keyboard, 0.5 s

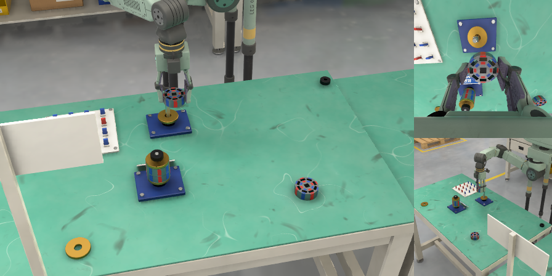R -92 940 1230, 0 100 -1, 99 0 14, 58. Base. Camera 1088, 0 67 75, 100 0 0

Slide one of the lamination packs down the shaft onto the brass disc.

> a19 f8 w37 q2 x10
